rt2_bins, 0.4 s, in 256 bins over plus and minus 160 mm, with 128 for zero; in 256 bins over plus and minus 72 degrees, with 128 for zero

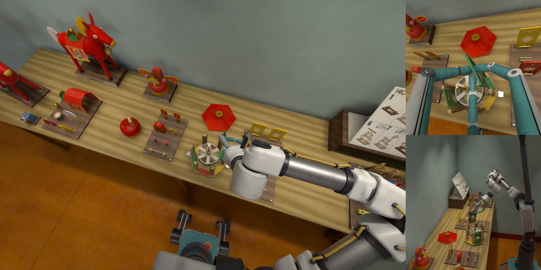R 541 -18 253, 65 23 -73, -36 -75 -56, 0, tips 0 -6 198, 7 4 200, -4 1 199. Base. Camera 246 7 935, 40 10 -91, 23 -97 0

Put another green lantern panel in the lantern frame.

0 126 127 122 127 128 128 225 128 128 128 128 128 128 128 128 128 128 128 128
